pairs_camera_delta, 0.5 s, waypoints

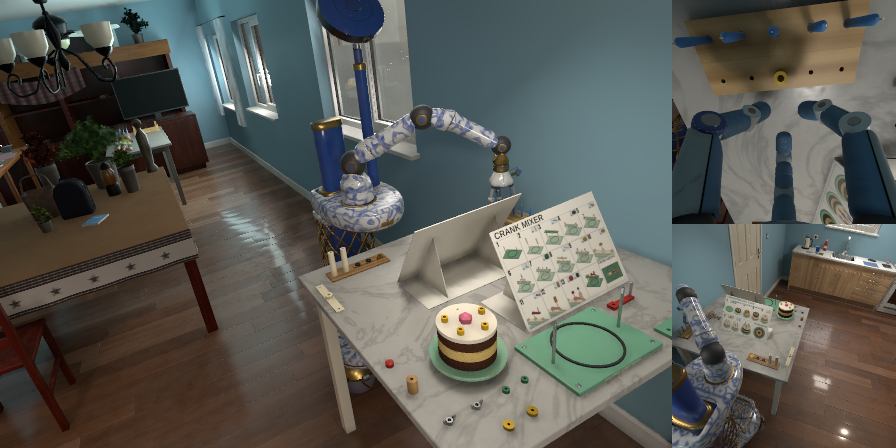R 680 -80 1815, 16 90 41, -8 43 -90, 32, tips 0 -24 147, 21 12 147, -20 12 147. Base. Camera 876, -16 -90 -41

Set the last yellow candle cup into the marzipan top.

position x=+26 y=+13 z=+22 rotation rx=-0.1 ry=-0.3 rz=-0.7 grip=+1 thumb thumb_x=+0 thumb_y=+0 thumb_z=+0 index index_x=+0 index_y=+0 index_z=+0 middle middle_x=+0 middle_y=+0 middle_z=+0 | base forward=+0 left=+0 turn_left=+0.0
